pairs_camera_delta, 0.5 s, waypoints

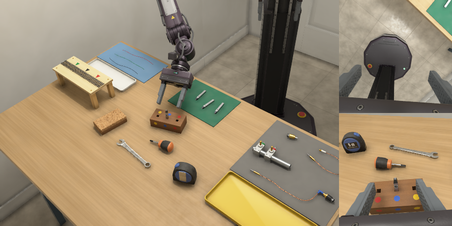R -1 -36 1297, -29 94 -21, -92 -21 33, 66. L 378 -337 1271, 9 72 69, -98 -5 18, 110. Camera 1755, -8 -72 -69

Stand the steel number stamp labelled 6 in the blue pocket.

R: position x=+5 y=-58 z=-27 rotation rx=-0.1 ry=-0.1 rz=+0.0 grip=+4 | L: position x=+0 y=+0 z=+0 rotation rx=-0.1 ry=+0.0 rz=+0.1
